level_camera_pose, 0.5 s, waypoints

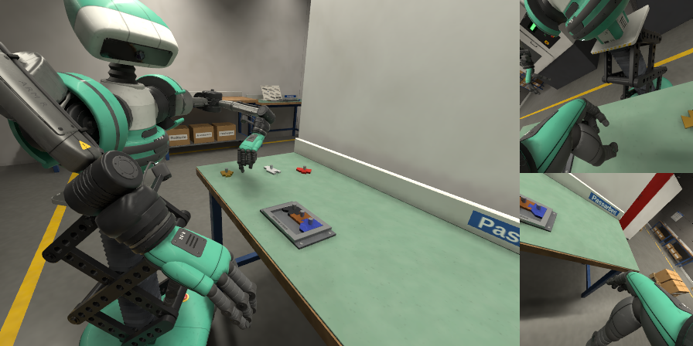R -68 313 255, 0 100 0, 100 0 -4, 96, tips 15 -12 123, 21 106 124, 4 106 125, -13 107 122, -28 104 102. L -42 336 878, 1 100 0, 59 -1 81, 19, tips 15 -23 124, 15 -71 126, 6 -43 74, -10 -40 66, -22 -39 59. Base. Camera 424, 1 38 93, 100 -3 0
R483578314500600500600500496096t500500500i500500500m500500500r500500500l500500500 L489584469501600500559499581019t500500500i500500500m500500500r500500500l500500500 B500500500

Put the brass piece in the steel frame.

L464589502500600501588499547020r500500499
